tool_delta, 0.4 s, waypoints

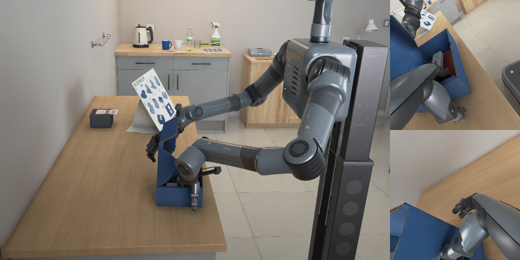R -117 605 1437, 6 39 -92, -94 33 8, 76, tips 17 -1 123, 28 92 125, 6 91 124, -17 91 121. L 9 698 1209, 8 100 -4, 20 -5 -98, 44, tips 17 -16 124, 26 -78 125, 6 -76 124, -15 -78 121. Base. Camera 1519, 1 34 94, 100 -3 0

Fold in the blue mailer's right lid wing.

R485497468499501501496t501503500i500500500m500501500r500500500 L499505511497502499504t500500500i500500500m500491503r500500500
